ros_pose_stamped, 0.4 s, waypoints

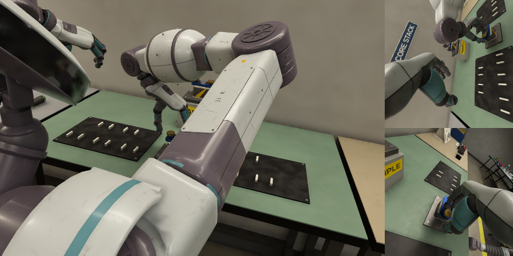R 725 -8 961, 0 0 -100, -1 -100 0, 61, tips 21 18 153, 33 102 153, 9 97 154. L 685 298 1144, 50 27 -82, -65 75 -15, 68, tips 22 -14 154, 30 -102 155, 6 -102 155. Base. Camera -98 -341 1412, 86 27 -44, 34 -94 9
right_pose: {position: {x: 0.7252, y: -0.0084, z: 0.9605}, orientation: {x: -1.000, y: 0.004, z: 0.002, w: 0.002}}
right_gripper: {position: 0.0610}
right_thumb: {thumb_x: 0.0210, thumb_y: 0.0181, thumb_z: 0.1530}
right_index: {index_x: 0.0326, index_y: 0.1023, index_z: 0.1527}
right_middle: {middle_x: 0.0093, middle_y: 0.0966, middle_z: 0.1540}
left_pose: {position: {x: 0.6850, y: 0.2982, z: 1.1441}, orientation: {x: -0.355, y: 0.886, z: 0.035, w: 0.296}}
left_gripper: {position: 0.0676}
left_thumb: {thumb_x: 0.0218, thumb_y: -0.0141, thumb_z: 0.1535}
left_index: {index_x: 0.0298, index_y: -0.1020, index_z: 0.1550}
left_middle: {middle_x: 0.0060, middle_y: -0.1021, middle_z: 0.1547}
base: {forward: 0.0000, left: 0.0000, turn_left: 0.000}

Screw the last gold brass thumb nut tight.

right_pose: {position: {x: 0.7250, y: -0.0096, z: 0.9598}, orientation: {x: -1.000, y: -0.002, z: 0.004, w: 0.003}}
right_gripper: {position: 0.0638}
right_thumb: {thumb_x: 0.0217, thumb_y: 0.0179, thumb_z: 0.1530}
right_index: {index_x: 0.0336, index_y: 0.1038, index_z: 0.1548}
right_middle: {middle_x: 0.0094, middle_y: 0.0993, middle_z: 0.1549}
left_pose: {position: {x: 0.6856, y: 0.2975, z: 1.1443}, orientation: {x: -0.355, y: 0.886, z: 0.035, w: 0.296}}
left_gripper: {position: 0.0680}
left_thumb: {thumb_x: 0.0218, thumb_y: -0.0142, thumb_z: 0.1535}
left_index: {index_x: 0.0298, index_y: -0.1023, index_z: 0.1550}
left_middle: {middle_x: 0.0060, middle_y: -0.1028, middle_z: 0.1547}
base: {forward: 0.0001, left: 0.0001, turn_left: 0.000}
